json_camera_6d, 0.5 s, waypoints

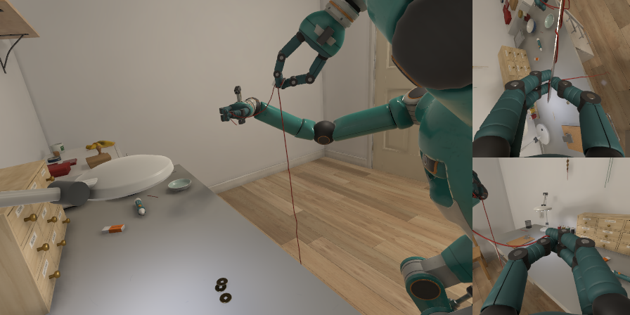R -28 -132 808, -37 28 -89, -92 0 39, 0, tips 0 3 143, 12 0 145, -12 -2 145. L 102 -167 567, -56 63 54, 81 56 19, 0, tips 0 6 144, 12 -4 147, -12 -5 146. Camera 395, -13 -94 -30
{"right": {"position": [-0.028, -0.132, 0.808], "rotation": [-0.107, -0.961, -0.255, -0.921, -0.001, 0.389], "gripper": 0.000, "thumb": [0.000, 0.003, 0.143], "index": [0.012, 0.000, 0.145], "middle": [-0.012, -0.002, 0.145]}, "left": {"position": [0.102, -0.167, 0.567], "rotation": [0.181, -0.541, 0.821, 0.806, 0.560, 0.191], "gripper": 0.000, "thumb": [0.000, 0.006, 0.144], "index": [0.012, -0.004, 0.147], "middle": [-0.012, -0.005, 0.146]}}

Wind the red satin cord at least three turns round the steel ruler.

{"right": {"position": [0.062, -0.091, 0.811], "rotation": [-0.078, -0.985, -0.153, -0.947, 0.025, 0.321], "gripper": 0.000, "thumb": [0.000, 0.027, 0.125], "index": [0.012, -0.022, 0.132], "middle": [-0.012, -0.024, 0.131]}, "left": {"position": [0.036, -0.205, 0.561], "rotation": [0.181, -0.542, 0.821, 0.804, 0.562, 0.194], "gripper": 0.000, "thumb": [0.000, -0.022, 0.125], "index": [0.012, 0.020, 0.132], "middle": [-0.012, 0.020, 0.132]}}
